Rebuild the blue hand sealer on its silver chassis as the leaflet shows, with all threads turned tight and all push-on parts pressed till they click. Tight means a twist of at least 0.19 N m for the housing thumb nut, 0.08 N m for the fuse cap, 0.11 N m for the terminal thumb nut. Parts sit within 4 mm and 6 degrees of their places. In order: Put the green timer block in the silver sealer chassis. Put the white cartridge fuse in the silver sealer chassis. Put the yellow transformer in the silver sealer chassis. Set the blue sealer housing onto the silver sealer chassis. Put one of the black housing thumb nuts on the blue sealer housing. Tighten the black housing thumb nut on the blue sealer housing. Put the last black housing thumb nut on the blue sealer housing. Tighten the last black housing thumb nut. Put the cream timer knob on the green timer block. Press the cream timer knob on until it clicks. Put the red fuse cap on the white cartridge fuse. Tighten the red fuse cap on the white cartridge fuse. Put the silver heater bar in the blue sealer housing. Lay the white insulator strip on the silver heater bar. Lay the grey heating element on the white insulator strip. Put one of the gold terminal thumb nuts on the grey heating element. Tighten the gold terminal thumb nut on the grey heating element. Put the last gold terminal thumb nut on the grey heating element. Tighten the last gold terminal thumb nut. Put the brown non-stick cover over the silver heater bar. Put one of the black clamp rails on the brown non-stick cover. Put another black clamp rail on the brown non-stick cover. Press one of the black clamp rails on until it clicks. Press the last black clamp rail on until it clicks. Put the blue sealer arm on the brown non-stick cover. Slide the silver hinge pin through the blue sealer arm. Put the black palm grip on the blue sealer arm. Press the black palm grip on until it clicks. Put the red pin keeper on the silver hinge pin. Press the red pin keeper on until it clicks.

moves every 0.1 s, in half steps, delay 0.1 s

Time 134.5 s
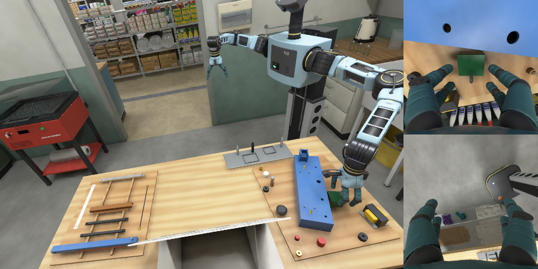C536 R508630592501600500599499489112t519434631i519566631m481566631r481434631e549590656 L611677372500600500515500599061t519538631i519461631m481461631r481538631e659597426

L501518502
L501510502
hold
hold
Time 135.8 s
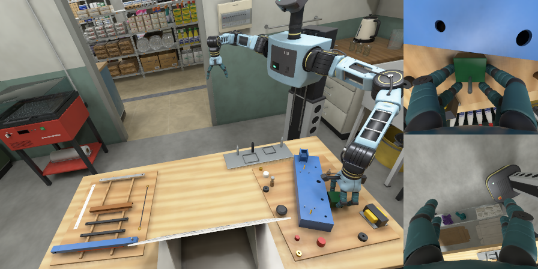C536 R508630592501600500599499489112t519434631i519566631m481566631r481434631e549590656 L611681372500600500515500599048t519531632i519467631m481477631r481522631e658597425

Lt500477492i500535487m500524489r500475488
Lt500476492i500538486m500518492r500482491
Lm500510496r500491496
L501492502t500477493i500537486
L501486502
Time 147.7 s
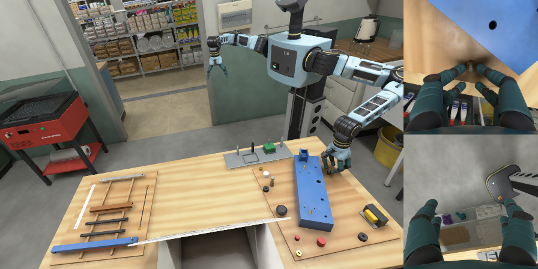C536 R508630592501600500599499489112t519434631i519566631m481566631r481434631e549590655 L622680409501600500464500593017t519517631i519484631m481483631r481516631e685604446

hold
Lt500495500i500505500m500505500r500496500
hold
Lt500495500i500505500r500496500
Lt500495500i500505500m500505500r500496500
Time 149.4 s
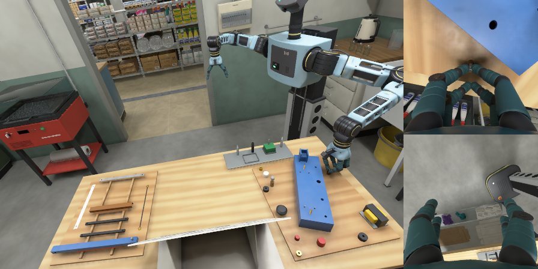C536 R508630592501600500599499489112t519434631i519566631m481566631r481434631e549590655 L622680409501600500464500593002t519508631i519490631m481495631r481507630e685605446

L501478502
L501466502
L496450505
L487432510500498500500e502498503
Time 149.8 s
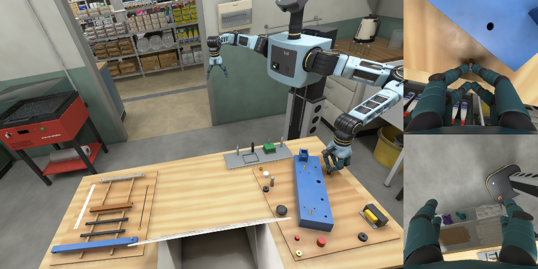C536 R508630592501600500599499489112t519434631i519566631m481566631r481434631e549590655 L622677409500600500464500593002t519508631i519490631m481495631r481507630e686604447

L478414517e499498498
L467402523500496500500e490502490
L454396532500494500500e482498479
L440398540500494500500e472496466
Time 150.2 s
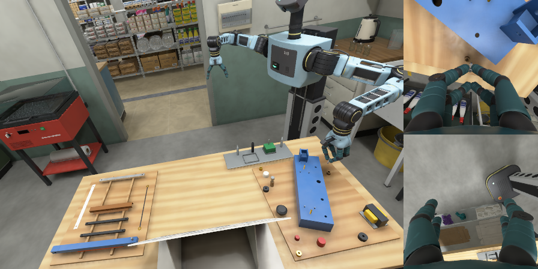C536 R508630592501600500599499489112t519434631i519566631m481566631r481434631e549589655 L618664412500600499463501593002t519508631i519490631m481495631r481507630e686604447

L425410549502492499500e454492449
L412426559502492499500
L399448566502490499500
L390466573500488500500
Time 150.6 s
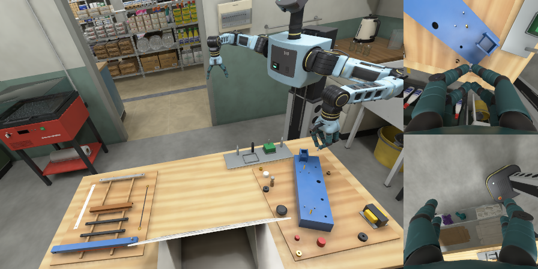C536 R508630592501600500599499489112t519434631i519566631m481566631r481434631e549590655 L606650419501600499459501591002t519508631i519490631m481495631r481507630e681603441

L382482579500488500500
L377492583500486500500
L375498584501486502500
L375500587501486502500
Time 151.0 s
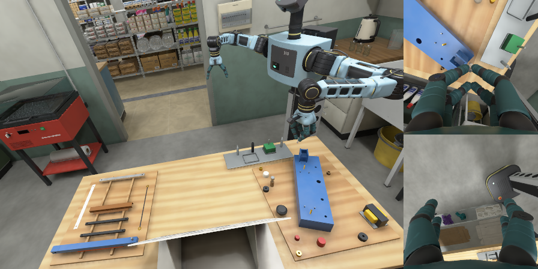C536 R508630592501600500599500489112t519434631i519566631m481566631r481434631e549590655 L588647430502600499453502588002t519508631i519490631m481495631r481507630e666597429

L377502586501488502500
L378506584501488502500e351458472
L385516580501488502500e356460486
L393526574502488503500
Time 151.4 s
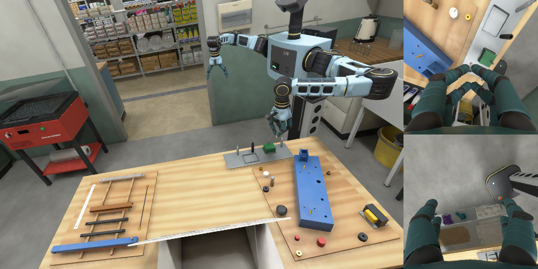C536 R508630592500600500599500489112t519434631i519566631m481566631r481434631e549590656 L569648443502600499447502585002t519508631i519490631m481495631r481507630e644590421

L404540565501490504500
L415552557500490503500
L431556547
L445554537500494503500
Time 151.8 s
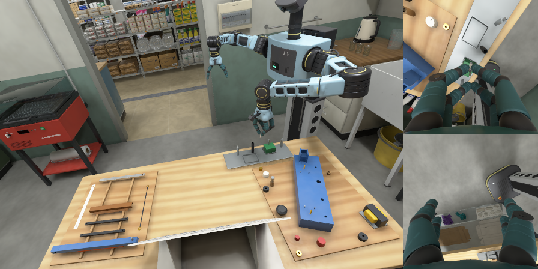C536 R508630592501600500599500489112t519434631i519566631m481566631r481434631e549590656 L553654453502600499442502582002t519508631i519490631m481495631r481507630e623586422

L462544526
L475532516
L487520510501498502500
hold
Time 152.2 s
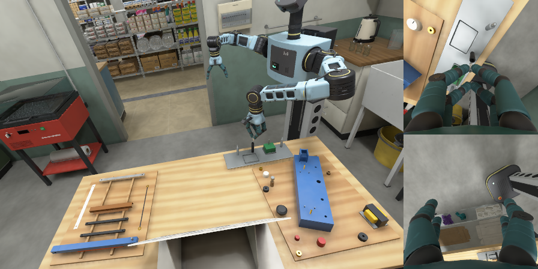C536 R508631593501600500599499489112t519434631i519566631m481566631r481434631e549590656 L547660457502600499441502581002t519508631i519490631m481495631r481507630e613588424

hold
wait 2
L502502499
L502504499501500502500
L502508499
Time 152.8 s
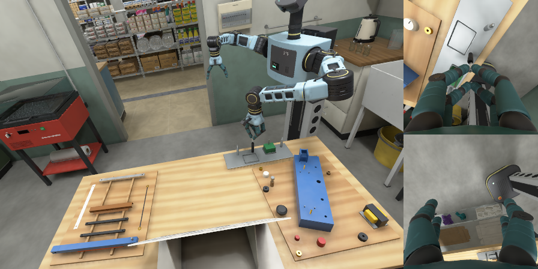C536 R508630593501600500599499489112t519434631i519566631m481566631r481434631e549590656 L546661457501600500440501580002t519508631i519490631m481495631r481507630e612588424

L503512500
L503516500
L503520500
L503520500
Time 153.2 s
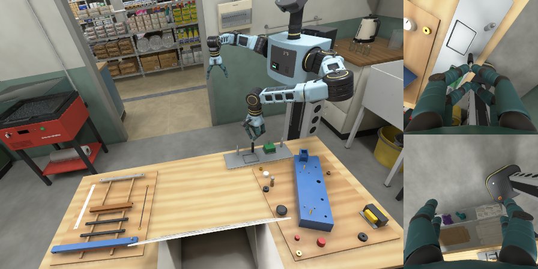C536 R508630592501600500599499489112t519434631i519566631m481566631r481434631e549590656 L546663457501600500440500580002t519508631i519490631m481495631r481507630e612589424

L502522499
L502520499
L500520500
L501516502
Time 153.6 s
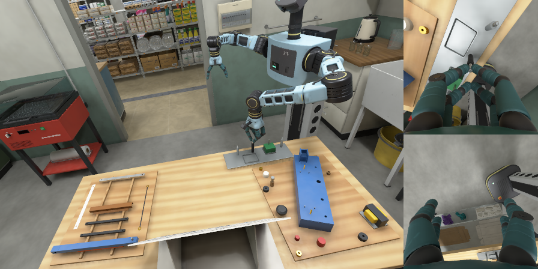C536 R508630593501600500599499489112t519434631i519566631m481566631r481434631e549590656 L546666457501600500440501580001t519508631i519490631m481495631r481507630e612590424

L501512502
hold
hold
L503502500
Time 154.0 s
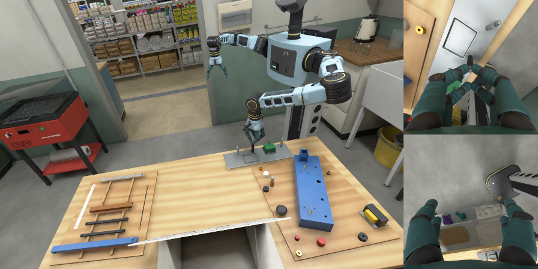C536 R508630593501600500599499489112t519434631i519566631m481566631r481434631e549590656 L546669457501600500440500580001t519508631i519491631m481495631r481507630e611591424

hold
hold
Lt500497499i500504499m500503499r500497499
Lt500499500i500499500m500499500r500499500
Lt500502500i500498500m500498500r500502500
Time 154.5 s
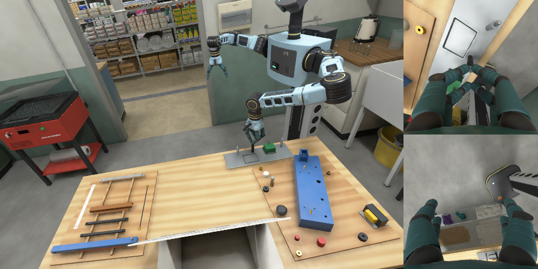C536 R508630593501600500599499489112t519434631i519566631m481566631r481434631e549590656 L546669457501600500440500580002t519508631i519490631m481495631r481507630e611591424

Lt500504500i500496500m500496500r500504500
L503496500t500507500i500493500m500492500r500506500
L503490500t500506499i500493500r500506500
L503478500
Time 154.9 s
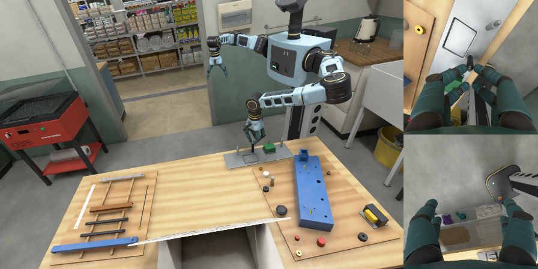C536 R508631592501600500599499489112t519434631i519566631m481566631r481434631e549590656 L546669457501600500440500580012t519514631i519485631m481489631r481512631e611591424

L503468500t500501500i500501500m500497500
L502466499i500502500
L502468499
hold
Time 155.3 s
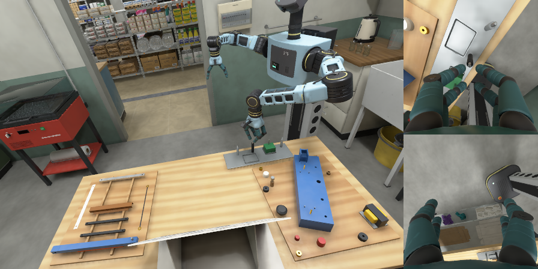C536 R508630593501600500599499489112t519434631i519566631m481566631r481434631e549590656 L546664457501600500440500580016t519516631i519484631m481485631r481515631e612590424

hold
hold
hold
L507496492500494500500t500506500i500494500m500494500r500507500
L515492484502486499500t500518500i500482500m500482500r500519500
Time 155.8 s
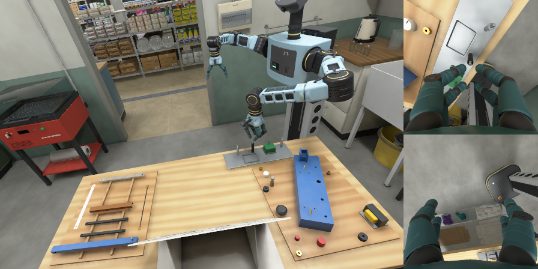C536 R508630592501600500599499489112t519434631i519566631m481566631r481434631e549590656 L546663457501600500440500580015t519516631i519484631m481484631r481515631e612589424

L529486465502474499500t500528500i500471500m500471500r500529500
L543482447503462498500t500525500i500474500m500474500r500526500e558492487
L558476424505446496500
L570470407508434494500
